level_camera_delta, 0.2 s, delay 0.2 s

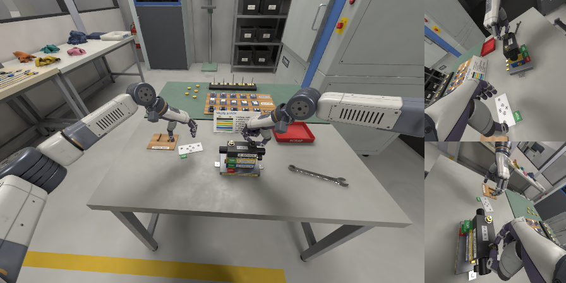R 152 409 429, 0 100 0, -80 0 60, 5, tips 19 32 107, 18 60 108, 6 45 63, -10 43 56, -22 42 51. L -119 422 485, 0 100 0, -93 0 -37, 70, tips 15 -4 125, 21 -90 126, 4 -90 125, -12 -90 122, -27 -91 109. Base. Head -2 43. Camera 533, 0 68 73, 100 0 0

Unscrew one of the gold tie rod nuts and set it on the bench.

R499502501499416500495t499504498i501496498m500500501r500500500l501500501 L500501501500500500500t500500500i500500500m500500500r500500500l500499500 B500500500
